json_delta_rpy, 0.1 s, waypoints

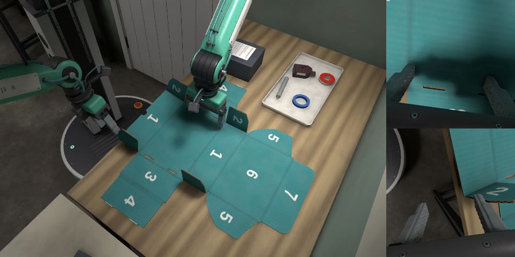R 378 -127 830, 29 17 -94, 93 17 32, 66. L 531 128 795, 0 -1 -100, -98 -22 0, 100. Base. Camera 923 -278 1502, -44 40 -81, 68 74 -1

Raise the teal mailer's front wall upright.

{"right": {"position": {"x": 20.9, "y": 8.0, "z": 20.0}, "rotation": {"roll": 1.2, "pitch": -5.1, "yaw": -0.6}, "grip": 0.67}, "left": {"position": {"x": -1.0, "y": 0.2, "z": -8.0}, "rotation": {"roll": -0.2, "pitch": 0.1, "yaw": -0.1}}, "base": {"forward": -0.1, "left": 0.1, "turn_left": 0.0}}
